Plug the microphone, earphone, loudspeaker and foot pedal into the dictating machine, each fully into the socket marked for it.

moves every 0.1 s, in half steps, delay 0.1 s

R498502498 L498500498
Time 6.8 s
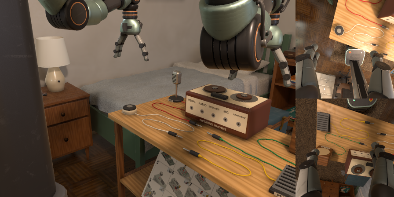C520 R577549431500600500417500555126t500425646i512574647m488574647e535517367 L481549520500600500583500445126t500575645i512426647m488426647e438506454

B502502504
B506506516
R498500500 B511512532
L496506504 B515517547
B519522558
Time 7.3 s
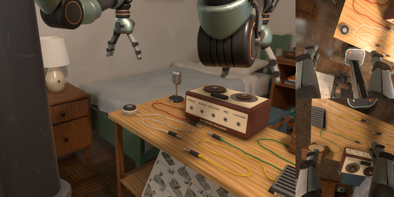C520 R572549442500600501413499550126t500425646i512574647m488574647e534517374 L470548525500600500587501450126t500575645i512426647m488426647e433506456

B522525565
B524527571
B523526570
B521525567
B518522558
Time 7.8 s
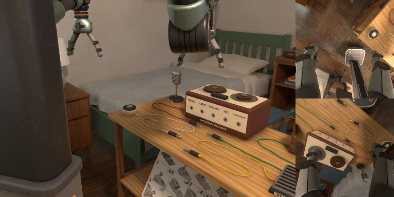C520 R542549487500600500404500527126t500425646i512574647m488574647e523517410 L423549542500600500596500473126t500575645i512426647m488426647e406506465

B515517546
B510511531
B505505516
hold
hold
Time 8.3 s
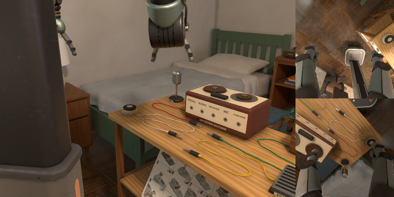C520 R522549506501600500401501514126t500425646i512574647m488574647e512517430 L397550545501600500599499486126t500575645i512426647m488426647e387506467

hold
L498502500
hold
hold
hold
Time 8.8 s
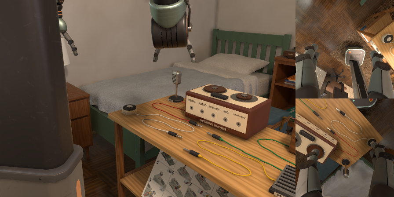C520 R523549505500600500401500514126t500425646i512574647m488574647e513517430 L398549545500600500599500485126t500575645i512426647m488426647e388506467

hold
hold
R507506489500498500500t500501500i500499500m500499500
R514514482500494500500t500510500i500490500m500490500
R523522473500490500500t500512500i500488500m500488500
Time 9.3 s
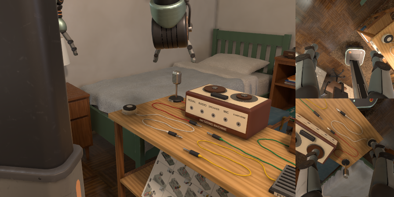C520 R524550504500600500401500513126t500426646i512573647m488573647e513517429 L398549545500600500599500485126t500575645i512426647m488426647e388506467

R528528465500488500500t500511499i500489499m500489499
R530530461500486500500t500508499i500490499m500490499
R532532460500482500500t500506500i500489500m500489500
R532532462500480500500t500506500i500488500m500488500
R532532464500480500500t500506500i500488500m500488500
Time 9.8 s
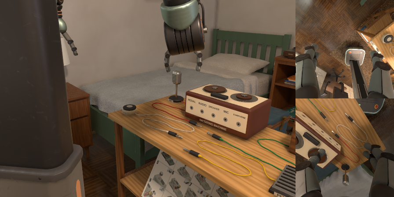C520 R532557495500600500400500499094t500442646i512553647m488553647e521518419 L398549545500600500599500485126t500575645i512426647m488426647e388506467

R532532464500480500500t500507500i500488500m500488500
R530532465500478500500t500508500i500488500m500488500
R530532463502476500500t500509500i500488500m500488500
R530532463502476500500t500509500i500488500m500488500
R530532465500478500500t500509500i500488500m500488500
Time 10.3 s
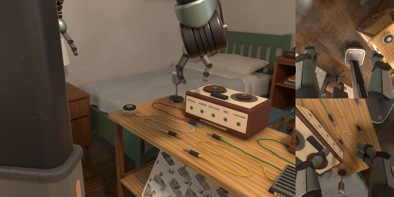C520 R541566486500600500402500479065t500453646i512535647m488535647e530517408 L398549545500600500599500485126t500575645i512426647m488426647e388506467

R531534467500478500500t500509500i500488500m500488500
R531534467500478500500t500512500i500489500m500489500
R530534465500478500500t500512500i500495500m500495500
R528536465500478500500t500512500i500496500m500496500
R529536467500480500500t500512500
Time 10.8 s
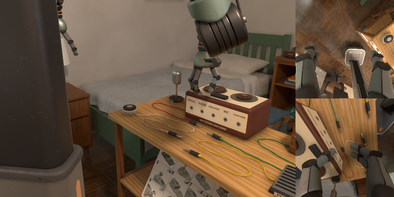C520 R550575477500600500409500459034t500470646i512521647m488521647e538514399 L398549545500600500599500485126t500575645i512426647m488426647e388506467

R529536467500482500500t500510497i500490497m500490497
R529538469502482500500t500503500i500499500m500499500
R529540469502484500500t500508498i500495499m500495499
R527540471500486500500t500517494i500489496m500489496
R525542473500490500500t500500501i500503501m500503501
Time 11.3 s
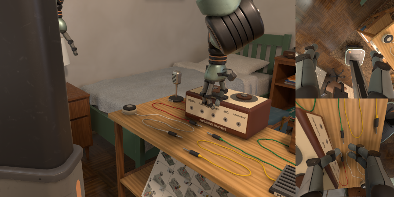C520 R558585469500600500417500444015t500483644i512515646m488515646e543511392 L398549545500600500599500485126t500575645i512426647m488426647e388506467

R524544477
R516540484
R509530493t500496501
hold
R500504500t500499500
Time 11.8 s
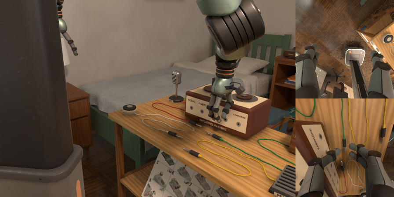C520 R563594465499600500419499442021t500481645i512519647m488519647e543511392 L399549545500600500599500485126t500575645i512426647m488426647e388506467

hold
hold
R498516498
R498532500
R498542500
R498544500500500498500
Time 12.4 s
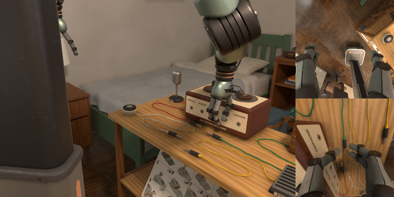C520 R563598465499600500419500442021t500480645i512519647m488519647e541512393 L399549545500600500599500485126t500575645i512426647m488426647e388506467

R498546500
R498546498
R500546498
R498544498
R500532500
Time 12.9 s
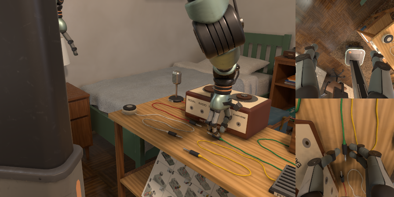C520 R562610465500600500419500442021t500480645i512519647m488519647e536515400 L398549545500600500599500485126t500575645i512426647m488426647e388506467

R498520498
R500510500
R498506498
hold
Rt500505500i500495500m500495500
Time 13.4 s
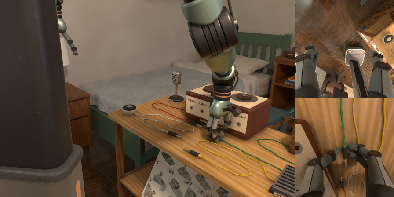C520 R562614466500600500419500442021t500480645i512519646m488519646e535516403 L398549545500600500599500485126t500575645i512426647m488426647e388506467

hold
hold
Rt500505500i500495500m500495500
Ri500495500m500495500
Rt500499500i500498500m500498500
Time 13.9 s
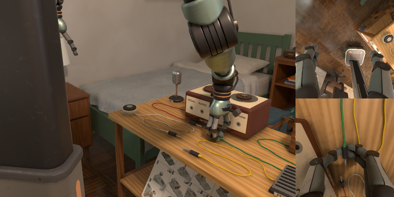C520 R563614466500600500419501442013t500484645i512514647m488514647e535516403 L398549545500600500599500485126t500575645i512426647m488426647e388506467

Rt500516493i500489495m500489495
Rt500531482i500477488m500477488
R500506496t500540471i500469482m500469482
Rt500538472
Rt500537473i500469482
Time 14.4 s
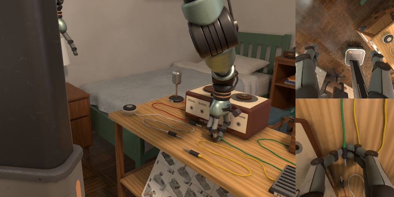C520 R563614466500600500419501442007t500487644i512512646m488512646e535516403 L398549545500600500599500486126t500575645i512426647m488426647e388506467

Rt500537474m500469482
hold
hold
R496492496500508500500
R492476499500518500500
R488462505500538500500t500533479i500472485m500472485
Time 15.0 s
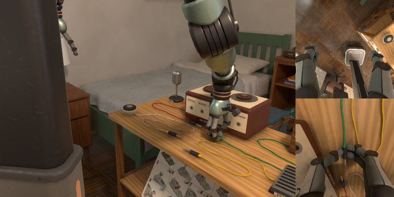C520 R562613466500600500416500445007t500488644i512512646m488512646e535516402 L398549545500600500599500485126t500575645i512426647m488426647e388506467

R485456508500558500500t500528484i500476488m500477488
R485456506500568500500t500527485i500477489m500478489
R485460506500570500500t500529483i500475487m500476488
R482464504500572500500t500527485i500477489m500478489
R479468506500570500500
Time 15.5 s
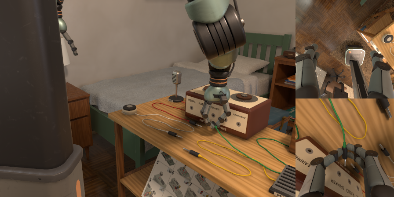C520 R558601468501600500400501498007t500487644i512512646m488512646e536515397 L398549545500600500599500485126t500575645i512426647m488426647e388506467

R475480513500570502500
R474494519500570502500i500477488
R475508531500572500500
R478518537498566500500
R481520530500548500500
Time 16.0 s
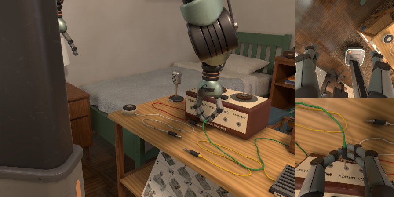C520 R552599473500600500419500559007t500487644i512512646m488512646e533517399 L398549545500600500599500486126t500575645i512426647m488426647e388506467

R484516518500526500500
R491510507500510500500
hold
hold
hold
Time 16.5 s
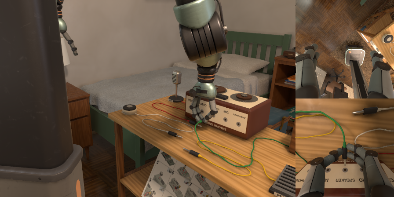C520 R550601477499600499431500572007t500487644i512512646m488512646e529518404 L398549545500600500599500485126t500575645i512426647m488426647e388506467

hold
R502502504
R507500507502500498500
R511500511
R513502511
